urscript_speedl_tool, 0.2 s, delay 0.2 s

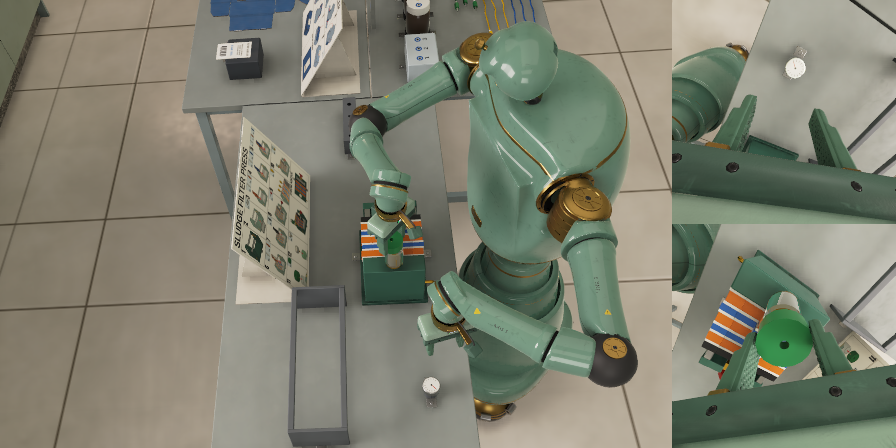R 31 1334 891, 1 100 1, -67 1 -74, 51. L 130 1347 632, 0 100 0, -96 0 -26, 56. Base. Camera 1584, -6 81 58, 100 7 0

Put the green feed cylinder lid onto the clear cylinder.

speedl(in_tool([0.008, -0.001, 0.019, 0.00, 0.00, 0.00]), a=5) # right
rq_move(159) # right
speedl(in_tool([0.000, 0.000, 0.000, 0.00, 0.00, 0.00]), a=5) # left
rq_move(126) # left
set_base([0.000, 0.000, 0.00])
